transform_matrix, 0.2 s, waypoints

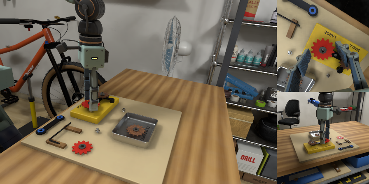R 514 94 71, 0 0 -100, -69 72 0, 69. Base. Camera 825 -412 372, -26 88 -41, 94 33 10
matrix: -0.720 -0.694 0.000 0.514 -0.694 0.720 -0.003 0.094 0.003 -0.002 -1.000 0.071; gripper: 0.069
base: 0.000 0.000 0.000

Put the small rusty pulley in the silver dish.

matrix: -0.720 -0.694 0.001 0.514 -0.694 0.720 -0.003 0.094 0.002 -0.003 -1.000 0.081
